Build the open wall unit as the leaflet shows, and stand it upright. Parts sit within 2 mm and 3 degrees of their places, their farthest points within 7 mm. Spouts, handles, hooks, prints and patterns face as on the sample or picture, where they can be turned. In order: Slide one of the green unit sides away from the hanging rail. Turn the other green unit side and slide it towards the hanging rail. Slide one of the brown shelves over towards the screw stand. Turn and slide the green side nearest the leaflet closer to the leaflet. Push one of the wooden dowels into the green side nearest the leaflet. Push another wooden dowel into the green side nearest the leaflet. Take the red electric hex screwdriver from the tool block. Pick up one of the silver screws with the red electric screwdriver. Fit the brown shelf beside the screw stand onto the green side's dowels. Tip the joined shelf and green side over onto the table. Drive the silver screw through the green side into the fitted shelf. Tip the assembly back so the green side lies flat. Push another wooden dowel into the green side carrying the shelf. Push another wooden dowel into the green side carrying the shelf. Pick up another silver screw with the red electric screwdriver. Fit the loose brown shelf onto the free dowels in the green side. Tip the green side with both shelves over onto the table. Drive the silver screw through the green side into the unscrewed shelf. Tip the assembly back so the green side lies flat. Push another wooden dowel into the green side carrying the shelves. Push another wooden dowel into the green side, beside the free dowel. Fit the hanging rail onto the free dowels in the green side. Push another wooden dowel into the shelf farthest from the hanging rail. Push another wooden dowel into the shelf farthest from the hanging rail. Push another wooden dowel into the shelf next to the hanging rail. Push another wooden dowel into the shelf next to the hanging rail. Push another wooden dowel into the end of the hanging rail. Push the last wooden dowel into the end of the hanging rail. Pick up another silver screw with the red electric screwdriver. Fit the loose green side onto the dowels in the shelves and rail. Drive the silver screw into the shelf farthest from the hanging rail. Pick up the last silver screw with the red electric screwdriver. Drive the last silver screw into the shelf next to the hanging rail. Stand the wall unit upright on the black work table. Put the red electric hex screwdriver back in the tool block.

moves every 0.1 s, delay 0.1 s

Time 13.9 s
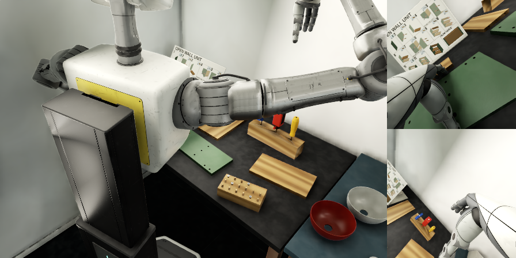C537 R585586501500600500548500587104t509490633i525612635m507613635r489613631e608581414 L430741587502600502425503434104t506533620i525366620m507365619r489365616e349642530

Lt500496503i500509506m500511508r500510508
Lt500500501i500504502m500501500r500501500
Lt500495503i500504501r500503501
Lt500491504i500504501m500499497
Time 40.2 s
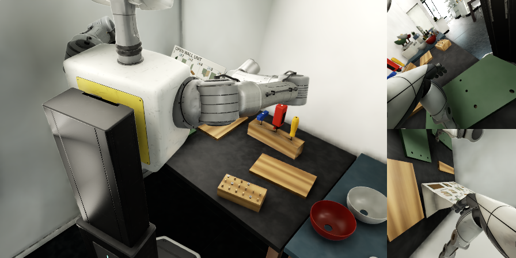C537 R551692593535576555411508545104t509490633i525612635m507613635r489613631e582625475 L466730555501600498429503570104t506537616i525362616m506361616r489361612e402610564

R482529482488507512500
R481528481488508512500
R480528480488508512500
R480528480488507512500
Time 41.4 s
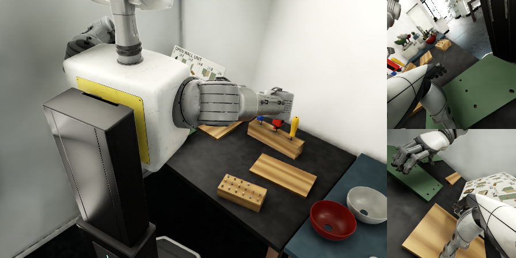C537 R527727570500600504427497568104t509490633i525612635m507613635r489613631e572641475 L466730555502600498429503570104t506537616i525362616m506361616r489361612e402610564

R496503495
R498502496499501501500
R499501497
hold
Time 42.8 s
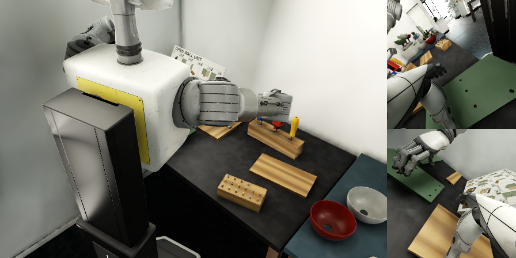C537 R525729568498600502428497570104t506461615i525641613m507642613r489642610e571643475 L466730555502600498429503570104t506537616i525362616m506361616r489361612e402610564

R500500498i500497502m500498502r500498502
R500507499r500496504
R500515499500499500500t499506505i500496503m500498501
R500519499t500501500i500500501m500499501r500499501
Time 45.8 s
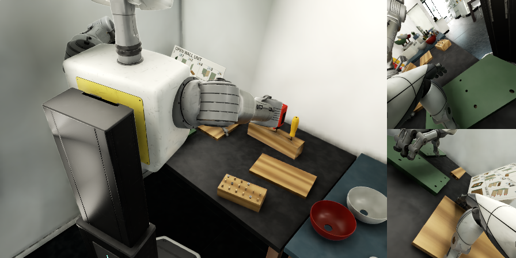C537 R526741568499600502427498568104t507473625i525629624m507629624r489629622e564650476 L466730555502600498429503570104t506537616i525362616m506361616r489361612e402610564

R504500471500490501500t499507503
R504500465501488501500t499507502e519500483
R504500461501486501500t499508503e520499481
R501500459500485501500t499508503r501500500e518500481
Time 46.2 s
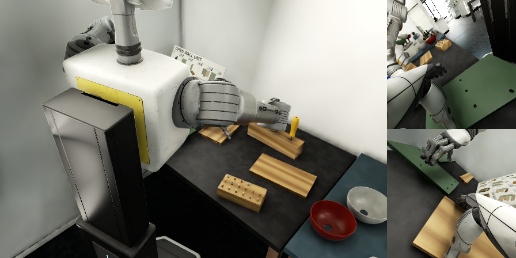C537 R527741558499600502418498557104t507472625i525629624m507629625r489629621e571649470 L466730555502600498429503570104t506537616i525362616m506361616r489361612e402610564

R498500458499485501500t499506503e516501481
R495500458499485501500t499505503m500497501r500499500e514501482
R495500458500485501500t499506503e513500483
R496500458500485501500t499506503
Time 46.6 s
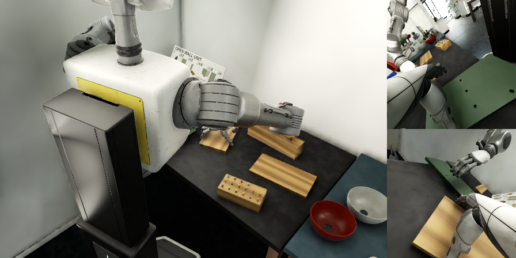C537 R526741541498600501407498537104t507473625i525629624m507629625r489629621e580649462 L466730555502600498429503570104t506537616i525362616m506361616r489361612e402610564

R496500459499485501500t499507503r500500499
R496500459499485501500t499507503m500498501
R496500460499485502500t499506502
R495500461499485502500t499506503r500501500
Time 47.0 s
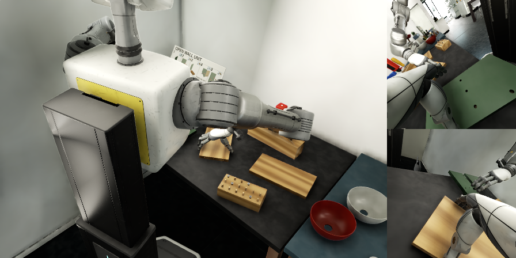C537 R525741523498600501401498515104t507472625i525629624m507629625r489629620e586648454 L466730555501600498429503570104t506537616i525362616m506361616r489361612e402610564

R493500462499484501500t498507503e505498492
R490500465499484500500t499507503m500497501e503497496
R488500468499485501500t498507503r500499500e501500499
R488500472499485501500t498507503e499501501
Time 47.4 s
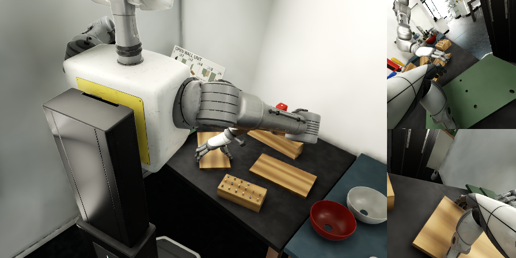C537 R521741506498600500401498488104t507472625i525629625m507628625r489630620e589646450 L466730555501600498429503570104t506537616i525362616m506361616r489361612e402610564

R488500475500484501500t498507503e497501504
R486500478500484501500t498507503r500501500
R486500480499485500500t498507503
R486500480499485500500t498507503
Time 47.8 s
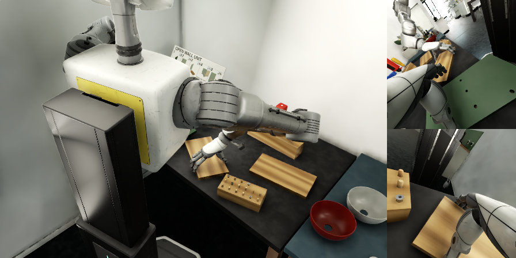C537 R517741497497600500405498468104t507472625i525629625m506628625r489630620e589646450 L466730555501600498429503570104t506537616i525362616m506361616r489361612e402610564

R485500481499485501500t498507503r500499500
R484500480499484501500t498507503
R484500479500484500500t498508503
R484500480500486500500t498508504m501498501r500501500
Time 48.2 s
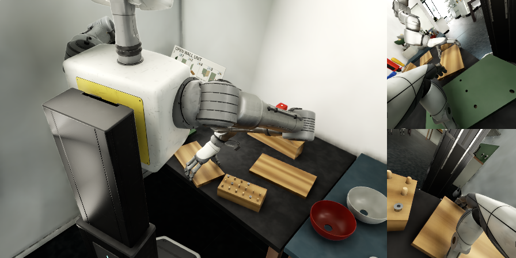C537 R511741488498600499415497447104t507472625i525628625m506628625r489629620e586647454 L466730555501600498429503570104t506537616i525362616m506361616r489361612e402610564

R486500482499488500500t498508504
R489500484499490500500t498507503
R492500488500493501500t498507502i499495502r500499500
R494500491499495501500t498507502
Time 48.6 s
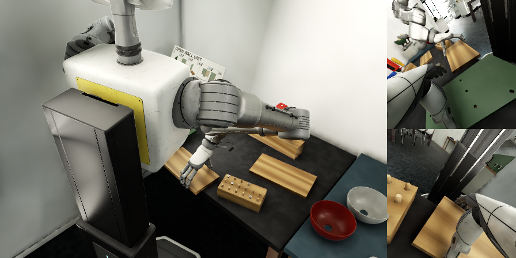C537 R505741480499600499427498431104t507472625i525629625m507629625r489630620e583649457 L466730555502600498429503570104t506537616i525362616m506361616r489361612e402610564

R496500493499496500500t498507503m500498500
R498500495t498506502r500501500
Rt498506503m500497501
Rt498506503
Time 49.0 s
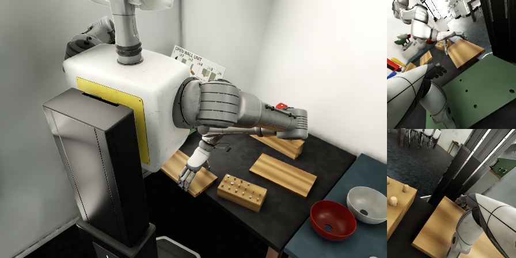C537 R503741478499600498430498428104t507473625i525628624m507628625r489630620e582649457 L466730555501600498429503570104t506537616i525362616m506361616r489361612e402610564

Rt498506503i500495502r500499500
Rt498507503
Rt499503501i500498501m500499500
Rt500500499i499500500m500499500r500501500
Rt500499500i500501500m500501500r500502499
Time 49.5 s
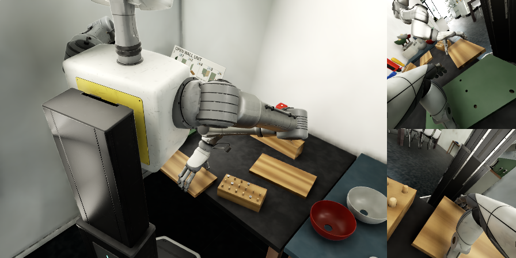C537 R503741478499600498430498428104t507472625i525629624m507629625r489629620e582649457 L466730555502600498429503570104t506537616i525362616m506361616r489361612e402610564

Rt500499499i500501499m500501499r500502499
Rt500497497m500501499r500502498
Rt500498497i500500499m500501498r500502498
Rt500494493i500505495m500505495r500505496
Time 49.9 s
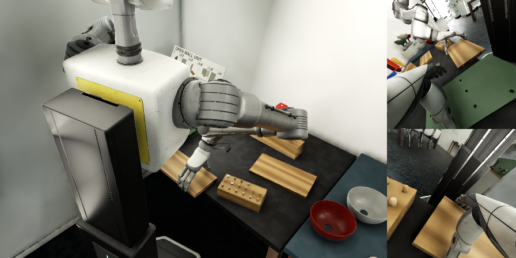C537 R503741478499600498430498428104t507473625i525631623m507630624r489632619e582649457 L466730555501600498429503570104t506537616i525362616m506361616r489361612e402610564

Rt499487488i500509491m500507492r500507494
R499500498t499485488i499508492m499509491
Ri500504497m499505496
Ri500500501m500501500
